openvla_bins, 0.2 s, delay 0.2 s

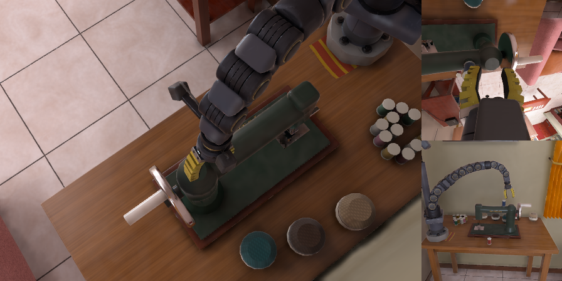R -5 40 670, -12 45 88, -86 40 -32, 37. Camera 941, -4 -31 -95

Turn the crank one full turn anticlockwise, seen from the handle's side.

123 149 131 139 102 128 103
